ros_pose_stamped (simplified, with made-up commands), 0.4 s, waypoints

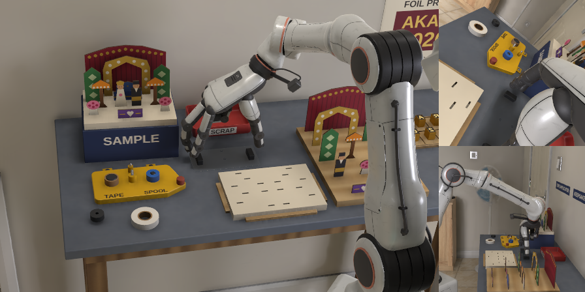R 548 -232 47, 0 0 -100, 71 70 0, 136, tips 21 -15 175, 33 142 179, 9 149 178, -14 57 93, -30 56 84. Camera -136 987 1025, 41 -71 -58, -85 -52 4
pose: {position: {x: 0.5481, y: -0.2320, z: 0.0466}, orientation: {x: 0.387, y: 0.922, z: 0.001, w: 0.001}}
gripper: {position: 0.1363}
thumb: {thumb_x: 0.0213, thumb_y: -0.0152, thumb_z: 0.1749}
index: {index_x: 0.0333, index_y: 0.1420, index_z: 0.1791}
middle: {middle_x: 0.0087, middle_y: 0.1492, middle_z: 0.1778}
ring: {ring_x: -0.0139, ring_y: 0.0570, ring_z: 0.0932}
little: {little_x: -0.0303, little_y: 0.0562, little_z: 0.0840}

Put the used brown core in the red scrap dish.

pose: {position: {x: 0.5463, y: -0.2177, z: 0.0804}, orientation: {x: 0.391, y: 0.920, z: 0.002, w: 0.000}}
gripper: {position: 0.1040}
thumb: {thumb_x: 0.0215, thumb_y: 0.0089, thumb_z: 0.1767}
index: {index_x: 0.0341, index_y: 0.1322, index_z: 0.1780}
middle: {middle_x: 0.0087, middle_y: 0.1299, middle_z: 0.1778}
ring: {ring_x: -0.0139, ring_y: 0.0570, ring_z: 0.0930}
little: {little_x: -0.0304, little_y: 0.0553, little_z: 0.0847}
